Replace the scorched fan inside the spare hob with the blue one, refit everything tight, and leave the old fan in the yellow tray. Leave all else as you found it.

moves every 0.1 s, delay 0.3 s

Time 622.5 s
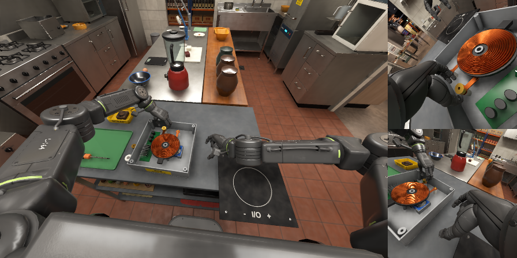C552 R516619317457590498495500600040t512503605i513575605m505536562r492534556l483533550e609566280 L459636365500600500403500526038t513486604i520436605m505435605r491466556l482467550e414568308 E506551

L466497479500459499500
L465498479500458499500
L465499478500458499500e461485457
L465499478500458499500e467485459
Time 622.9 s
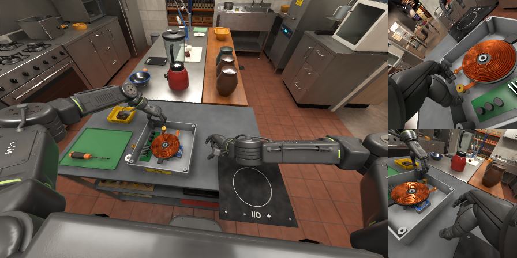C552 R516619317456590498495500600040t512503605i513575605m505536562r492534556l483533550e609566280 L452628361499600500400499499040t513487604i520435605m505434605r491466556l482467550e400561300 E506551

L466499478500458499500e472486461
L466499478500458499500
L466499478500458499500
L467498479500458499500
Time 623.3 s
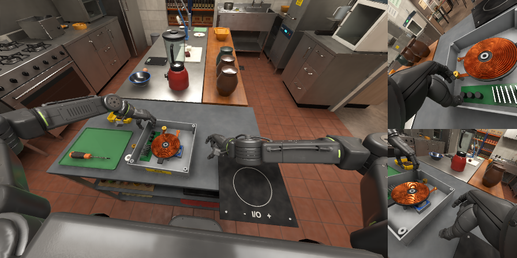C552 R516619317457590498495500600040t512503605i513575605m505536562r492534556l483533550e609566280 L440628355499600500411499454040t513487604i520435605m505434605r491466556l482467550e386556286 E506552

L467499480500458499500
L468502481500459500500
L471507483501462500500
L479520488501472500500
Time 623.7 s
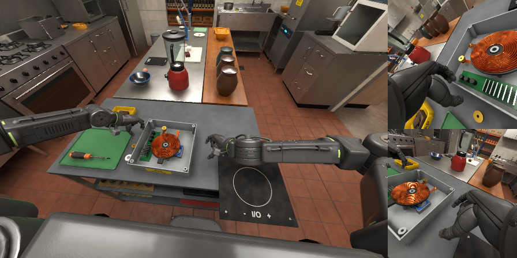C552 R516619317457590498495500600040t512503605i513575605m505536562r492534556l483533550e609566280 L429628349500600500441499419040t513487604i520435605m505434605r491466556l482467550e378554273 E506551

L487531493
L495528496
hold
L500506498
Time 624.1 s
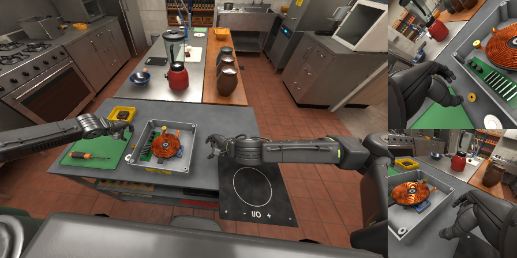C552 R516619318457590498495500600040t512503605i513575605m505536562r492534556l483533550e609566280 L419631343500600500479500402040t513487604i520435605m505434605r491466556l482467550e375555265 E506551

hold
hold
hold
hold
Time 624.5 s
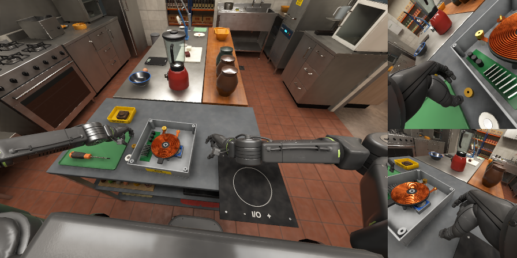C552 R516619317457590498495500600040t512503605i513575605m505536562r492534556l483533550e609566280 L418638343500600500485500401040t513487604i520435605m505434605r491466556l482467550e376556266 E506551

hold
L501499500
L501499500
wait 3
L503514498
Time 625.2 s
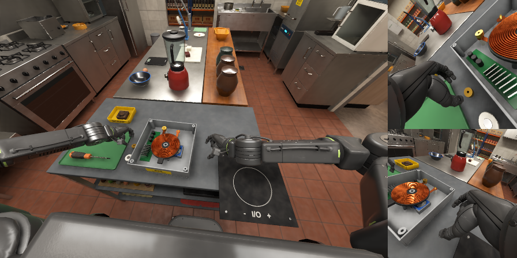C552 R516619318457590498495500600040t512503605i513575605m505536562r492534556l483533550e609566280 L418638343500600500485500401040t513487604i520435605m505434605r491466556l482467550e376557266 E506552

L504528498
L505534497
L504532498
L503527498e507509514
L502523498e507507514
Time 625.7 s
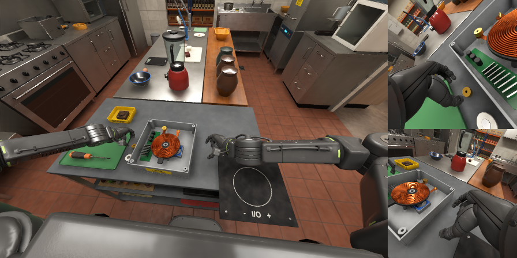C552 R516619318457590498495500600040t512503605i513575605m505536562r492534556l483533550e609566280 L418641343500600500485500401040t513487604i520435605m505434605r491466556l482467550e377558268 E506552

L501515498e505504510
L500507499500500501500e503502506
L500502499e501503501
Le501500502
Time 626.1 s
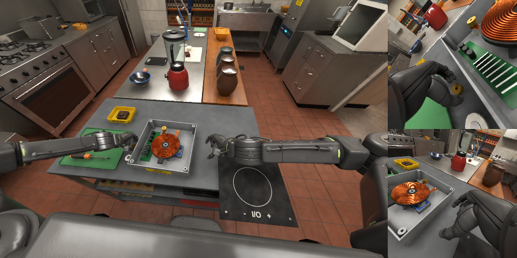C552 R516619317457590498495500600040t512503605i513575605m505536562r492534556l483533550e609566280 L419651342500600500485500401040t513487604i520435605m505434605r491466556l482467550e379561273 E506551

hold
hold
hold
hold
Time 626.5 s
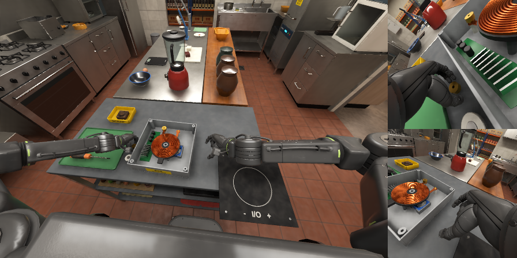C552 R516619317457590498495500600040t512503605i513575605m505536562r492534556l483533550e609566280 L419653342500600500485500401040t513487604i520435605m505434605r491466556l482467550e379562274 E506551

Lt500497500i500503500m500503500
Lt500492500i500509500m500509500
L501499499t500488500i500512500m500512500
Lt500494500i500506500m500506500
Lt500494499i500503499m500503499r500500499l500500499
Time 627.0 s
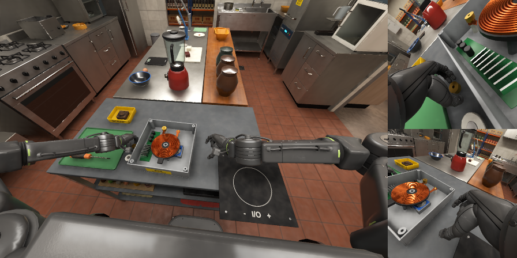C552 R516619317457590498495500600040t512503605i513575605m505536562r492534556l483533550e609566280 L419654342500600500485500401039t513487604i520435605m505435605r491466556l482467550e379561274 E506551

Lt501487496i499506498m500506497r500500497l501500498
Lt502479493i499510497m500510496
Li499511497l501500498
Li499511497m500510497r500500498l501500498
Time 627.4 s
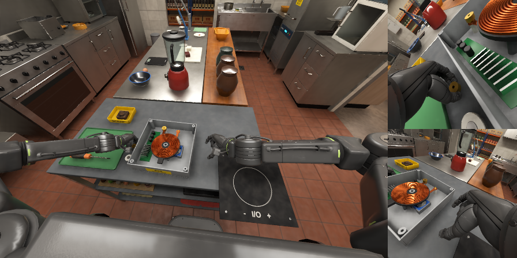C552 R516619317457590498495500600040t512503605i513575605m505536562r492534556l483533550e609566280 L419653342499600500485500401022t513478604i520444605m505444605r491466556l482467550e380561274 E506552

Lt501481494i498511497r500500498
Lm500510496r500500498l500500498
Lr500500498l500500498
hold
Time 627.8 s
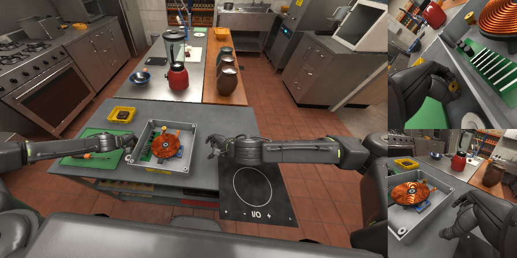C552 R516619317457590498495500600040t512503605i513575605m505536562r492534556l483533550e609566280 L419654342499600500485500401017t513475604i520445605m505445605r491466553l483467547e380561274 E506551

Lt502480493r500500498l500499498
hold
L501496499
L501480499r500499498l500499499
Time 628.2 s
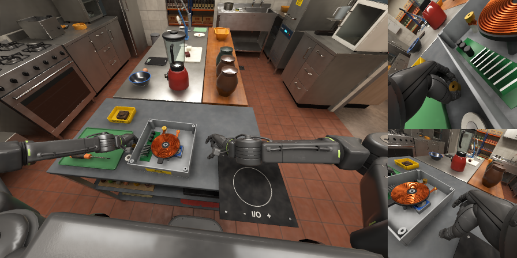C552 R516619317457590498495500600040t512503605i513575605m505536562r492534556l483533550e609566280 L419654342499600500485500401017t513476604i520446605m505446605r492466550l482467545e380561274 E506552

L501461499
L501447499
L503442499500499500500
L512448502500493500500
L524459506500485500500
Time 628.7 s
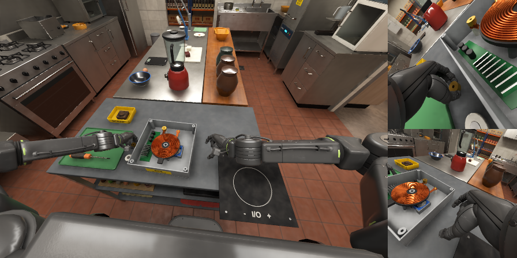C552 R516619317457590498495500600040t512503605i513575605m505536562r492534556l483533550e609566280 L419649342499600500485500401017t513476604i520446605m505446605r492466548l482466543e378559272 E506552

L540474512500474500500
L553486517500464500500
L562494520500458500500e544506575
L567497520501455500500e559504582
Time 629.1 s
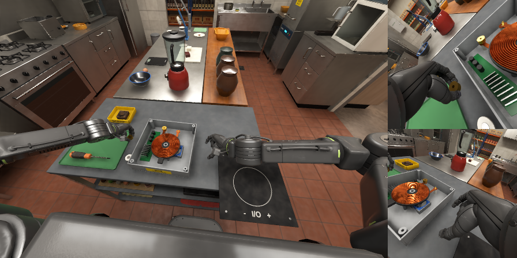C552 R516619318457590498495500600040t512503605i513575605m505536562r492534556l483533550e609566281 L422632344499600500491500400017t513476604i520446605m505446605r492466548l482466543e376555268 E506552

L569499520501454500500e576489585
Re500500500 L569498519501454501500e597469583
L567498520501453501500e613457573
L565496521501453502500e621458556
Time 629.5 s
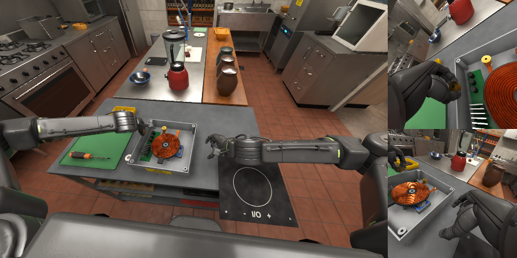C552 R516619318457590498495500600040t512503605i513575605m505536562r492534556l483533550e609566280 L439629349500600498533498406017t513476604i520446605m505446605r492466548l482466543e388557288 E506551

L562496521502453502500e619470537
L559498519502456502500e612485521
L547505513502467501500e586501510
L533513508501480500500e558514504
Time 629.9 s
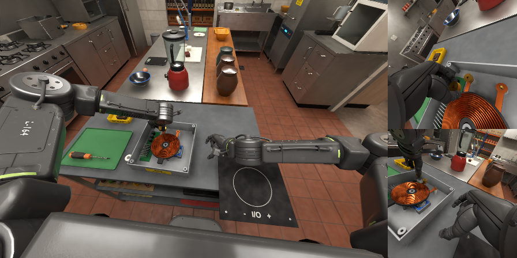C552 R516619317457590498495500600040t512503605i513575605m505536562r492534556l483533550e609566280 L461630355501600498575498434017t513476604i520446605m505446605r492466548l482466543e420546312 E506551

L518521503
L507525501
L502519500
hold
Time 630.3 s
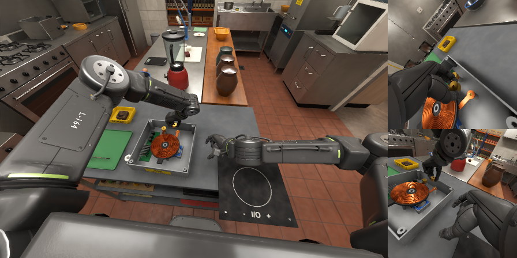C552 R515619317456590498495500600040t512503605i513575605m505536562r492534556l483533550e608566280 L476631361499600500595501469017t513476604i520446605m505446605r492466548l482466543e449544317 E506551

hold
L499501498
hold
hold
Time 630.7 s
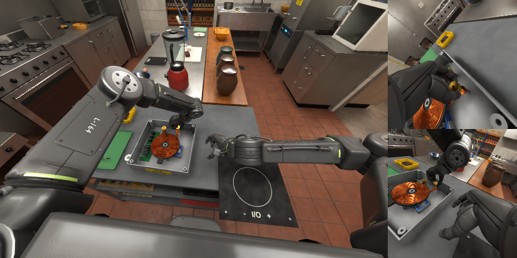C552 R516619317457590498495500600040t512503605i513575605m505536562r492534556l483533550e609566280 L479638361499600499596500472017t513476604i520446605m505446605r492466548l482466543e453549317 E506552

L499499499
hold
L499499499
L498499499
hold
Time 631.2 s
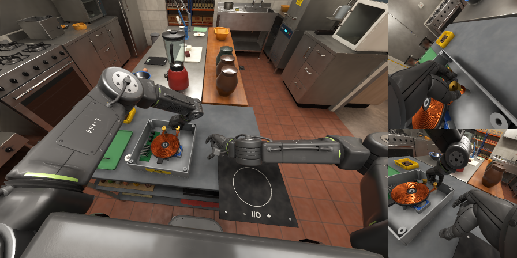C552 R516619317456590498495500600040t512503605i513575605m505536562r492534556l483533550e609566280 L479638361499600500596500472017t513476604i520446605m505446605r492466548l482466543e453549318 E506551

hold
hold
Lt503480493m499509497r500499499l500499500
hold
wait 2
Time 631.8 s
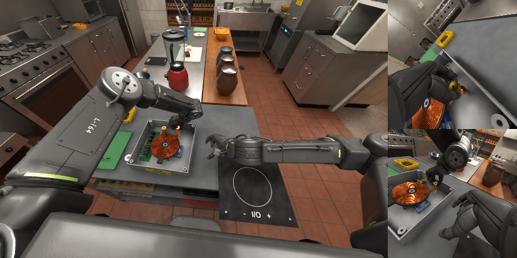C552 R516619317456590498495500600040t512503605i513575605m505536562r492534556l483533550e609566280 L478638361499600500596500472017t513476604i520446605m505446605r492466548l482466543e453549318 E506552

L500500499
L500501499
L500502499
L499503499
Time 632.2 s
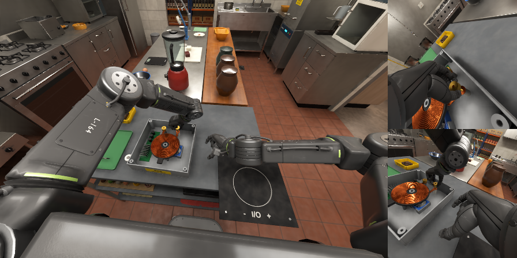C552 R516619317456590498495500600040t512503605i513575605m505536562r492534556l483533550e609566280 L478638361499600500596500472017t514475604i520445605m504446605r492465547l482465543e453549318 E506552

L499504499
L499505499
L500505499
L500505499t500481493m501509496r500499500
